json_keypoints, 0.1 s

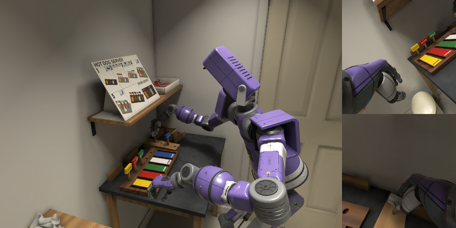R 500 -578 111, 20 27 -94, 85 -52 3, 9, tips 16 35 124, 21 59 125, 4 59 125, -13 56 122. L 505 147 142, 22 -13 -97, -84 48 -26, 25, tips 15 -27 124, 21 -67 125, 4 -67 126, -13 -67 122. Base. Camera 523 907 792, -9 -94 -34, -99 11 -2
{"right": {"points": [476.4, -610.9, 223.7, 487.8, -570.7, 110.3, 512.8, -585.8, 111.2], "thumb": [15.7, 34.8, 124.5], "index": [21.4, 59.4, 125.3], "middle": [3.8, 58.5, 124.7], "ring": [-12.6, 56.4, 121.9]}, "left": {"points": [478.1, 162.8, 258.4, 486.0, 157.6, 136.7, 523.5, 135.9, 148.3], "thumb": [14.9, -26.8, 124.3], "index": [21.2, -66.7, 125.3], "middle": [3.6, -66.5, 125.6], "ring": [-12.7, -67.0, 121.7]}, "base": [0.0, 0.0, 0.000]}

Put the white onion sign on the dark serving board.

{"right": {"points": [476.7, -610.6, 237.3, 492.1, -572.7, 124.1, 509.2, -583.1, 124.7], "thumb": [16.4, 50.6, 118.4], "index": [20.7, 48.9, 121.5], "middle": [4.0, 54.9, 123.1], "ring": [-12.7, 54.5, 121.6]}, "left": {"points": [478.1, 162.9, 258.4, 485.8, 157.8, 136.6, 523.6, 135.9, 148.3], "thumb": [14.9, -26.6, 124.3], "index": [21.2, -66.2, 125.1], "middle": [3.7, -66.4, 125.5]}, "base": [0.0, -0.1, 0.000]}
